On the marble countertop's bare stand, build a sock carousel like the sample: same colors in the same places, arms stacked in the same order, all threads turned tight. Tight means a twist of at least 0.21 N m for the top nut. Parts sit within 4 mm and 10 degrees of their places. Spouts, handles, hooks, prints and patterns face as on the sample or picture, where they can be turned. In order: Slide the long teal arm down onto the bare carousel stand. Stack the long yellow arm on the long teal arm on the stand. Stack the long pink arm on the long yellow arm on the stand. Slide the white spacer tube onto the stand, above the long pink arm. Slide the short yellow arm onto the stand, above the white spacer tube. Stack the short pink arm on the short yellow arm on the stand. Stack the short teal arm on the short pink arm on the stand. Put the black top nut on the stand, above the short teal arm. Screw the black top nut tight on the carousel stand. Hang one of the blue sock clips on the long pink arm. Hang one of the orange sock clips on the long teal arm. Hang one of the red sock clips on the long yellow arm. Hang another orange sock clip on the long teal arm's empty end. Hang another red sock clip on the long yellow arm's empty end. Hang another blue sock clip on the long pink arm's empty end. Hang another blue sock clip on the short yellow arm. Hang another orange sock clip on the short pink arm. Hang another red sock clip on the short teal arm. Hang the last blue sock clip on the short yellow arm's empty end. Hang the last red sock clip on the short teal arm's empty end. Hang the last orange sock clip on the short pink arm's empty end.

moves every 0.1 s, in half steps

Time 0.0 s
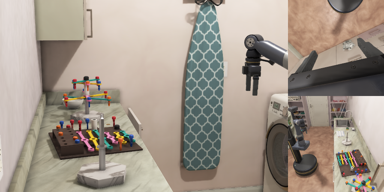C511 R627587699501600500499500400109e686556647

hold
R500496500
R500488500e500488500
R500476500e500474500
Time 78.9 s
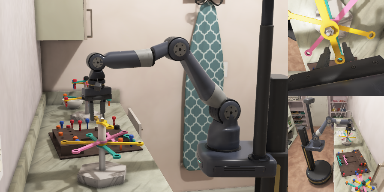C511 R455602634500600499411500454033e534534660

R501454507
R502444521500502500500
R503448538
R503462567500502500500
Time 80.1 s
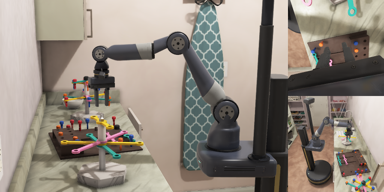C511 R454600684500600499409500458033e538529679

R502544595
R503544593502502501500
R503546593502502501500
R503548591502502501500
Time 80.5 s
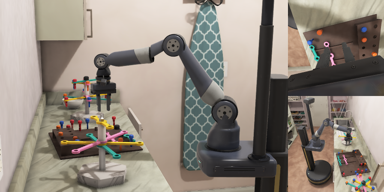C511 R454611704500600499409500460033e535532688

R503550591502504501500
R502550589
R502552590
R502556589500502500500
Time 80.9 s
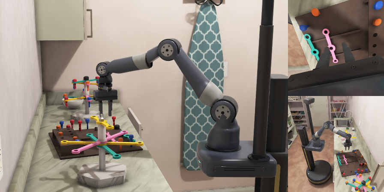C511 R454623724500600499408500461033e531537697

R501556586500504500500
R502558584
R503560582501502503500
R504560576501502503500
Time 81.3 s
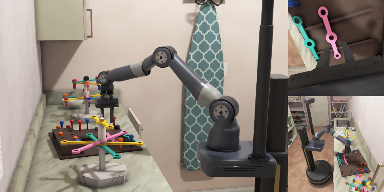C511 R454636743500600499407500463033e526547708

R503558567502502501500
R502550545
R502538525502502501500
R501520512
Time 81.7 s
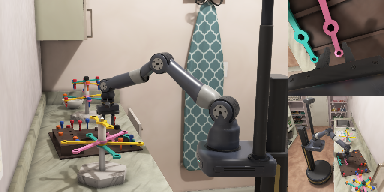C511 R454646752500600500407500464033e523555715

hold
hold
hold
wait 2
R502498496
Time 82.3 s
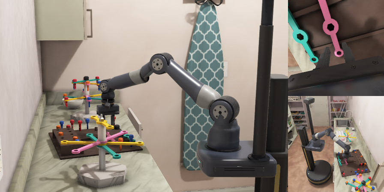C511 R454647752500600500407500464033e523555715

hold
hold
R503498499
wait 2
R503516499
R504532500
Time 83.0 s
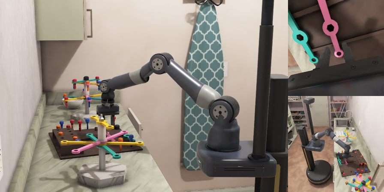C511 R454648751500600500407500464033e522556715

R504534500
R503526499500502500500
R501514498
R503504499500500500500
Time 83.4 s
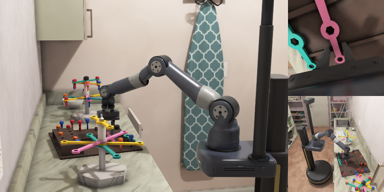C511 R454654751500600500406500465033e521558716

hold
hold
R502498501500500500466
hold
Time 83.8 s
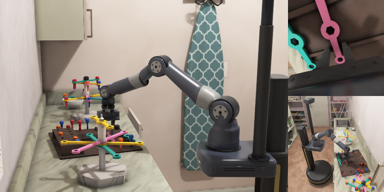C511 R454654751500600500406500465029e521558716

hold
hold
R501498498
hold
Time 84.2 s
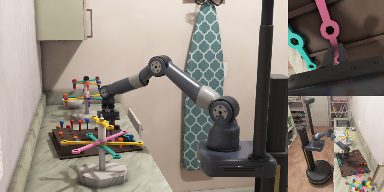C511 R454654751500600500406500465014e521558716

hold
hold
R503480499500498500500
R503460497500494500500
R503440488500484500500
